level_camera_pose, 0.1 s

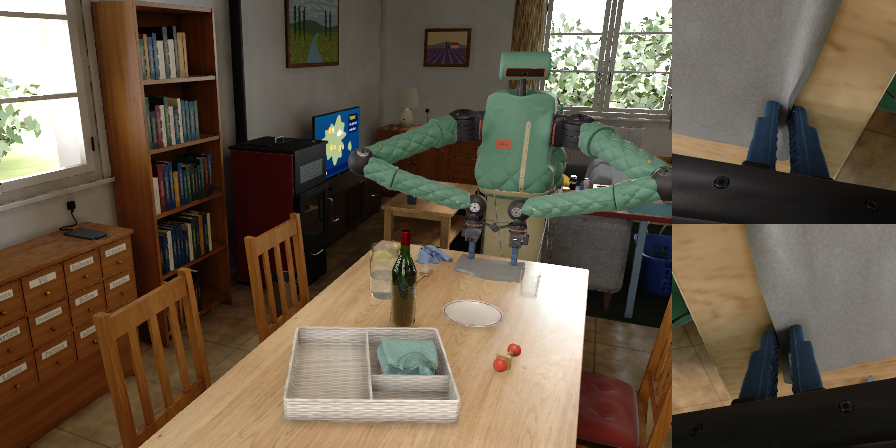R 550 797 2134, -1 100 -4, -38 -5 -92, 12. L 700 797 2061, -2 100 -4, 38 5 92, 11. Base. Camera 811, 0 30 95, 100 0 0
R637699783499600496462495408012 L675699765498600496538505592011 B500500500

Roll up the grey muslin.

R637700783498600496462495408009 L675700765498600496538504592008
